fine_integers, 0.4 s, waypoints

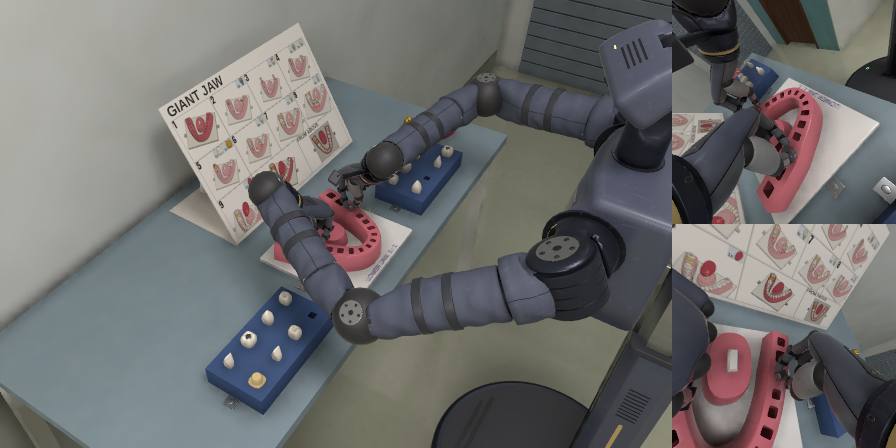R 583 3 73, 2 0 -100, 86 -50 1, 0, tips 0 42 120, 23 53 125, 7 45 64, -10 42 57, -22 42 52. L 575 149 73, 0 -1 -100, 28 96 -1, 1, tips 20 -36 124, 17 -59 125, 7 -45 63, -10 -43 56, -22 -42 51. Base. Camera 15 943 1020, 40 -62 -68, -84 -55 1
58337,345,7333,27189,15627,255,0,4,4180,11986,2256,5298,12468,673,4470,6385,-1044,4238,5676,-2208,4158,5189,57500,14910,7253,-4458,-31062,162,129,2045,-3571,12353,1664,-5929,12454,698,-4471,6283,-982,-4259,5551,-2192,-4190,5072,0,0,0

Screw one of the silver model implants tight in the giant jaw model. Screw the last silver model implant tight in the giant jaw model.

57971,-1010,8130,27133,15901,77,1735,1595,2401,12452,1487,6942,12536,624,4370,7327,-954,4067,6227,-2088,3901,5855,57541,15397,8154,-3751,-31223,-31,768,2046,-3207,12340,1637,-6293,12479,694,-4476,6279,-998,-4206,5590,-2159,-4192,5075,12,0,2
